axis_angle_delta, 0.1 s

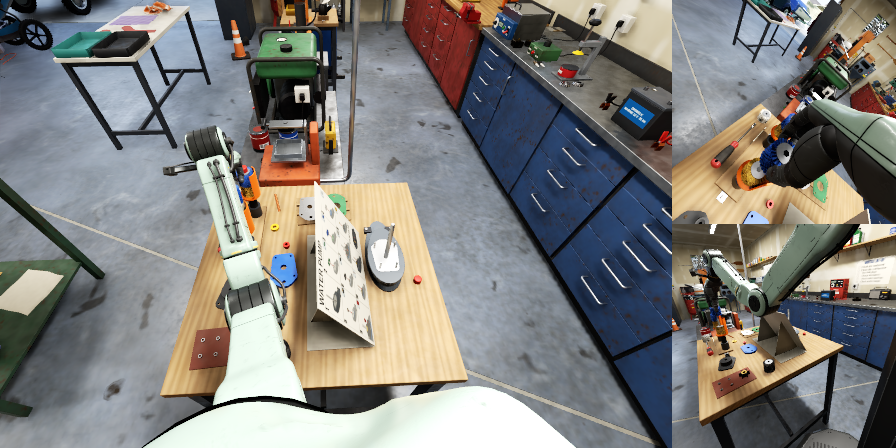R 764 -247 1087, 0 1 -100, 87 -49 0, 47, tips 22 24 151, 28 91 152, 5 91 152, -16 104 146. Base. Head -42 49. Camera 89 -53 1664, 49 -44 -75, -67 -74 0

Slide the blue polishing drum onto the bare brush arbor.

position: 0.0 0.0 -1.2; rotation: -0.44 -0.89 -0.07 0.1; gripper: 3.2; thumb: 0.0 2.1 -0.4; index: -0.1 -0.9 -0.1; middle: 0.1 -0.9 -0.2; ring: 0.0 0.0 0.0
base: 0.0 0.0 0.0
